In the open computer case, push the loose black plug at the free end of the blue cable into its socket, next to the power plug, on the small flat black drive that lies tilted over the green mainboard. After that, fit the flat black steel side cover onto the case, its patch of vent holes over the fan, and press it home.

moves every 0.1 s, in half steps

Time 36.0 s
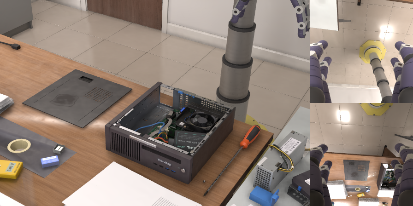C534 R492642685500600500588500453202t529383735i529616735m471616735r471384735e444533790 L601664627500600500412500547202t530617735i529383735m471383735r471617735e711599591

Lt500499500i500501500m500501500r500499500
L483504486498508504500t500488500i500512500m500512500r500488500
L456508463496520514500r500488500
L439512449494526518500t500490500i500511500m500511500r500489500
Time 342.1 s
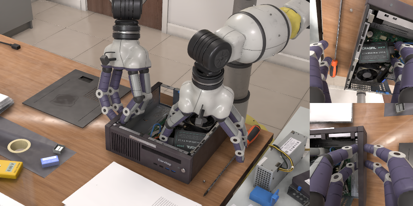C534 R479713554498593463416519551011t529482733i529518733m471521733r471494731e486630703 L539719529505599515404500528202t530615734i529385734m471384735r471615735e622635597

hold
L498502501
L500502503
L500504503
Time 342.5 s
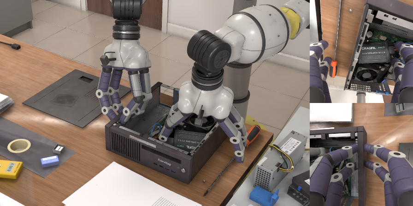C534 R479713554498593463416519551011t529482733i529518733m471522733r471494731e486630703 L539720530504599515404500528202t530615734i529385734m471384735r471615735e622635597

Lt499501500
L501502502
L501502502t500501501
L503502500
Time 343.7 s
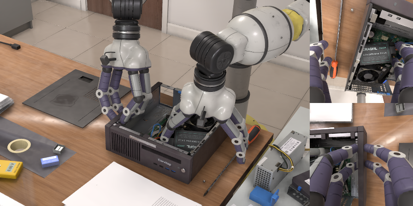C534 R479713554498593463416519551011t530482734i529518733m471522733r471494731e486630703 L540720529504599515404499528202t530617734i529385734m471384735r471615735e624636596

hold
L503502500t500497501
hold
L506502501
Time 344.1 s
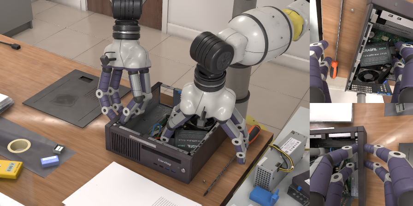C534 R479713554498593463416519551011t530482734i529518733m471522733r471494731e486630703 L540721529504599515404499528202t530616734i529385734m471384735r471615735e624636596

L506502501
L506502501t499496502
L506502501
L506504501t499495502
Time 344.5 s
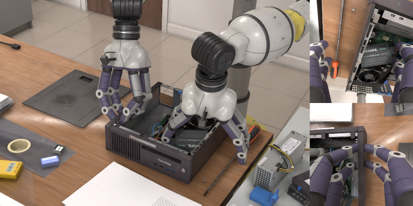C534 R479713554498593463416519551011t530482734i529518733m471521733r471494731e486630703 L541721529504599515404499528202t530617734i529385734m471384735r471615735e625637596

hold
Lt499494502
Rr500528486
Lt500494502
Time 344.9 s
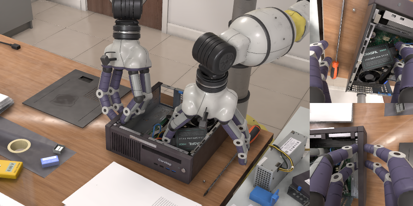C534 R479713554498593463416519551011t530482734i529518733m471521733r471494732e486630703 L541721529503599515404499528202t529616734i529385734m471384735r471615735e626637595

L503502500t500494502
Re488494502
hold
Lt500494502
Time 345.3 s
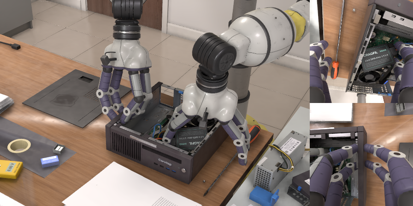C534 R479713554498593463416519551011t530482734i529518733m471521733r471494732e486629703 L541721529503599515404499528202t529616735i529385734m471384735r471615735e625637595

L504502502
L506502501
L506502501
L506502501
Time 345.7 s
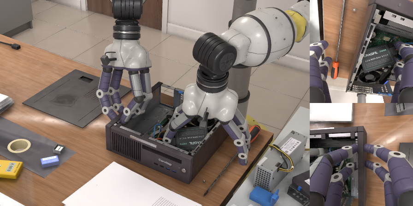C534 R479713554499593463416519551011t530482734i529518733m471521733r471494732e486630703 L541721529503599515404499528202t530615735i529385734m471384735r471615735e626637595

L507504502
hold
hold
hold
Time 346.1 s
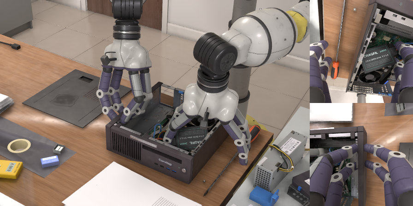C534 R479713554499593463416519551011t530482734i529518733m471521733r471494732e486630703 L542721529503599515404499528202t530615735i529385734m471384735r471616735e627637595

L503502500
L503500500
L501500502
L500500500
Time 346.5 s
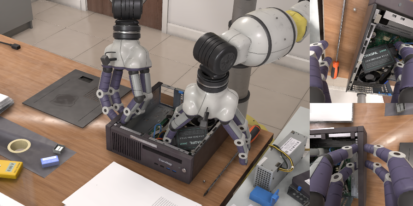C534 R479713554499593463416519551011t530482734i529518733m471521733r471494732e486630703 L541721529503599515404499528202t530615735i529385734m471384735r471616735e626637595

L500500500
L500498500
hold
L498498501
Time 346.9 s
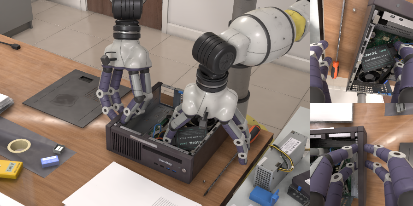C534 R479713554499593463416519551011t530482734i529518733m471521733r471494732e486630703 L541721529504599516404499528202t530613735i529385734m471384735r471616735e625637596

Rt500532483m500463482 Lt500498501
L497498503
L497498500t499499500
L497498500t499500500
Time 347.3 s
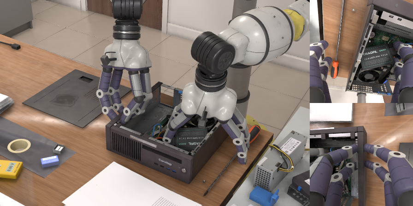C534 R479713554499593463416519551011t530482734i529518733m471521733r471494732e486629703 L541720529504599515404499528202t529612736i529385734m471384735r471616735e624636596

L497498503t500501499
L497498503
L497498500t500501499
L497496500t500502500
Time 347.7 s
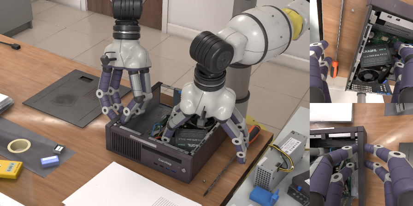C534 R479713554499593463416519551011t530482733i529518733m471521733r471494732e486629703 L540720529504599515404500528202t529613735i529385734m471384735r471616735e623636596

L498496501t500502500
L498496501
hold
L498496501t500502499
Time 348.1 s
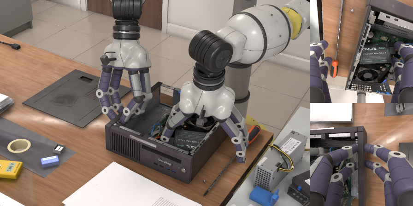C534 R479713554499593463416519551011t530482733i529518733m471522733r471494732e486629703 L540719529504599515404500528202t530614735i529385734m471384735r471616735e622635597

L498496501
L498496501
hold
hold
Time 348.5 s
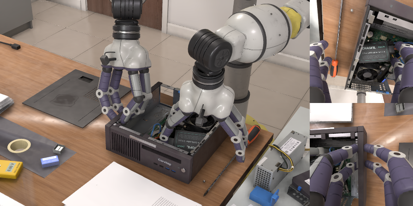C534 R479713554498593463416519551011t530482733i529518733m471522733r471494732e486629703 L539719529505599515404500529202t530616734i529385734m471384735r471616735e622635597

hold
hold
hold
hold
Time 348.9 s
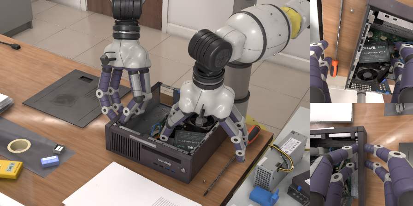C534 R479713554498593463416519551011t530482733i529518733m471522733r471494732e486629703 L539719529504599515404500529202t530616734i529385734m471384735r471616735e622635597

Lt500499500
hold
hold
hold
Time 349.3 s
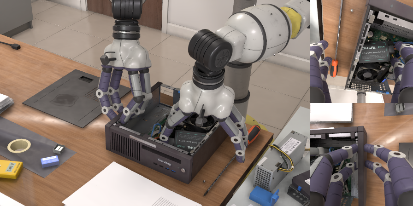C534 R479713554498593463416519551011t530482733i529518733m471522733r471494732e486629703 L539719529504599515404500529202t530616734i529385734m471384735r471616735e622635597

Lt499500501
hold
hold
Lt500499500
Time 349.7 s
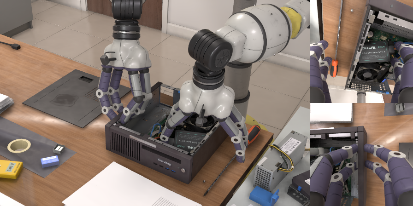C534 R479713554498593463416519551011t530482733i529518733m471522733r471494732e486629703 L539719529504599515404500528202t529616735i529385734m471384735r471616735e622635597

hold
hold
L496500501
L493500501
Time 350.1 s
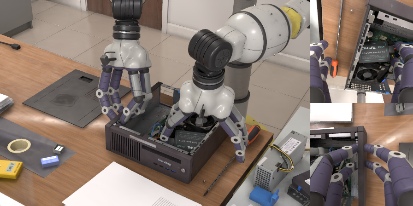C534 R479713554498593463416519551011t530482733i529518733m471522733r471494732e486629703 L539719529504599515404500528202t529615735i529385734m471384735r471616735e622635597

Rt500532482r500527486 L492498499498502501500
L495498497497504500500
L498500494497508500500
L498500494497508500500t500501500
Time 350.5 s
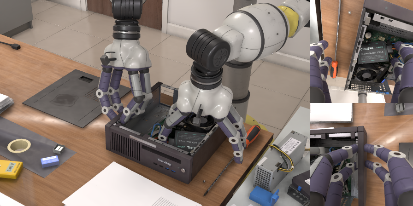C534 R479713554498593463416519551011t529482733i529518733m471522733r471494732e486629703 L538719529504599514405500531202t529615735i529385734m471384735r471616735e620634598

L499500493497508500500
L501500492497508500500
L499500493497508500500
L499500493496508501500
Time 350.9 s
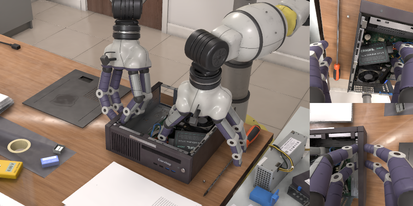C534 R479713554498593463416519551011t529482733i529518733m471522733r471494732e486629703 L538719527505599512407500538202t529616735i529385734m471384735r471616735e618634598

L498500491496508501500
L498500491497508500500
L496500493497508500500t501499500
L498498494497508500500
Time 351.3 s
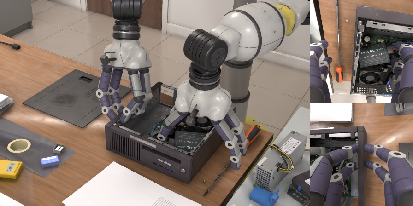C534 R479713554498593463416519551011t529482733i529518733m471521733r471494732e486629703 L537719525506599510410501543202t529616735i529385734m471384735r471616735e617633599

L499498493496508501500
L496500493496510501500t500499500
L496500493498508501500
L496500493498508501500
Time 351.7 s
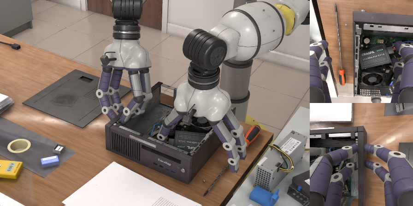C534 R479713554498593463416519551011t529482733i529518733m471522733r471494732e486629703 L537719523505600508413501549202t530615735i529385734m471384735r471616735e616633599

L498498494497508500500t499501500
L499500493496508501500
L496498493496508501500
L498500494497508500500
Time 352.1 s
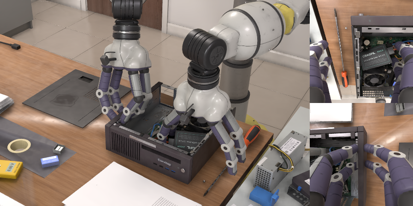C534 R479713554498593463416519551011t529482733i529518733m471522733r471494732e486629703 L536719521505600505416501555202t529616734i529385734m471384735r471616735e616632599

Lt500499500
hold
L502500499
L502500499
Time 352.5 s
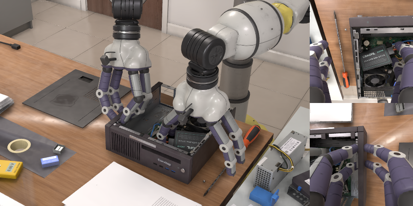C534 R479713554498593463416519551011t529482733i529518733m471522733r471494732e486629703 L536719521506600505417502556202t529616734i529385734m471384735r471616735e615632600

hold
hold
L502502499
hold
L503504500
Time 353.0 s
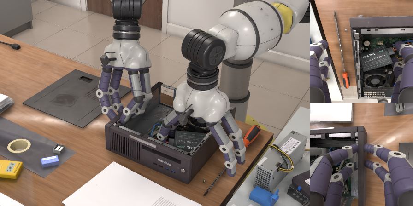C534 R479713554498593463416519551011t529482733i529518733m471522733r471494732e486629703 L536719521505600505417502556202t529616734i529385734m471384735r471616735e615632600

L503504500
L504504499t501499501
hold
L504504499
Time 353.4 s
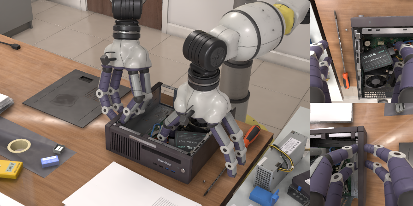C534 R479713554498593463416519551011t529482733i529518733m471521733r471494732e486629703 L536720521505600505417501556202t530616735i529385734m471384735r471616734e616633599

Lt500498501
L504504499
Lr500498501
L506502501t499497501
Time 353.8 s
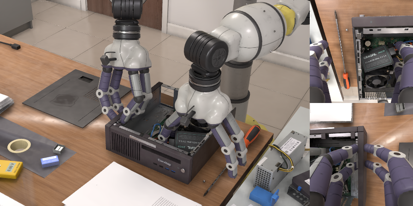C534 R479713554498593463416519551011t529482733i529518733m471521733r471494732e486629703 L537720520505600505417501556202t530617735i529385734m471384735r471617734e617633599

L506502501r500497501
Lt499496501r500496501
hold
Lt499495501
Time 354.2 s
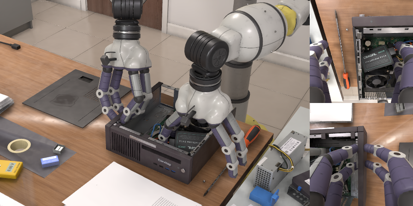C534 R479713554498593463416519551011t529482733i529518733m471521733r471494732e486629703 L537720520505600505417501556202t530617734i529385734m471384735r471616734e618633598

Lr500497501
L504502499499500498500
Rr500526487 L504500502499498498500
hold
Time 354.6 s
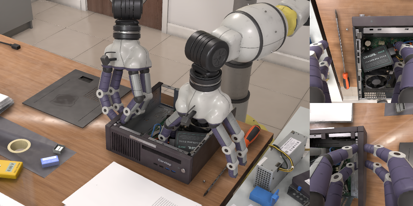C534 R479713554498593463416519551011t529482733i529518733m471521733r471494732e486629703 L537720521504600505417501555202t529616734i529385734m471384735r471615734e619634598

L503498503500498497500t500495501
L503498503500496497500
L503496503
L503496503500498500500t499496502r500501500
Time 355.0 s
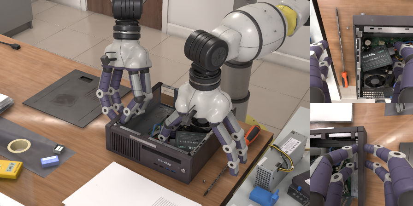C534 R479713554498593463416519551011t529482733i529518733m471521733r471494732e486629703 L537720521505600505415502553202t530615734i529385734m471384735r471614735e619633598

L501498504500496500500
L502498506500496500500
L502498506500496500500t500498501r500501500
L502500506500496500500
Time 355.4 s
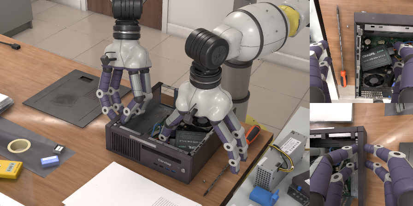C534 R479713554498593463416519551011t529482733i529518733m471521733r471494732e486629703 L537719522505600505413502550202t529614735i529385734m471384735r471615735e622634597

L502500506502496499500
L501500504502496499500t500499500
L501500504500496500500
L501500507500496500500
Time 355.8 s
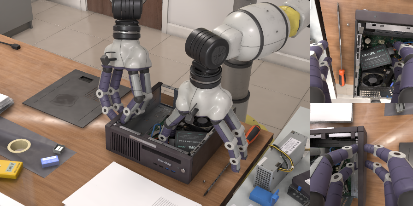C534 R479713554498593463416519551011t529482733i529518733m471521733r471494732e486629703 L537719523505600505412501547202t529614735i529385734m471384735r471616735e623634596

L502500506500496500500t500500501
L499498506500496500500t500500501
L502500506500496500500t500499500
L501500507502496499500t500500499
